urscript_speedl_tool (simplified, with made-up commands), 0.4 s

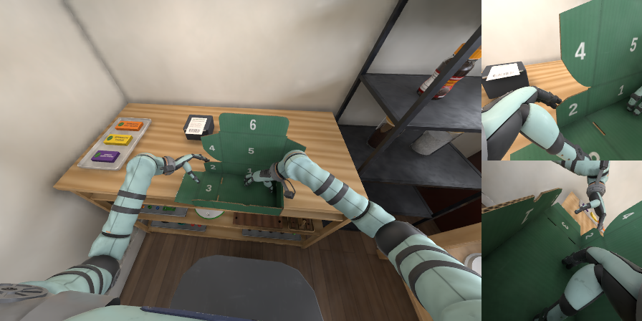R 62 560 301, -3 100 2, -95 -3 30, 81, tips 13 -10 103, 18 89 104, 4 90 105. L -156 519 354, 67 72 -15, -22 0 -97, 81, tips 13 10 103, 18 -89 104, 3 -90 105. Base. Head 6 46. Camera 1373, -1 79 61, 100 1 0

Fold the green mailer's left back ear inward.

right: speedl(in_tool([0.000, 0.000, 0.000, 0.00, 0.00, 0.00]), a=5)
right: rq_move(0)
right: set_thumb([0.000, 0.000, 0.000])
right: set_index([0.000, 0.000, 0.000])
right: set_middle([-0.002, -0.002, -0.001])
left: speedl(in_tool([0.092, 0.096, 0.082, 0.12, -0.01, -0.12]), a=5)
left: rq_move(1)
left: set_thumb([0.000, 0.000, 0.000])
left: set_index([0.000, 0.000, 0.000])
left: set_middle([0.000, 0.000, 0.000])
set_base([0.000, 0.000, 0.000])
set_head([0.00, 0.00])
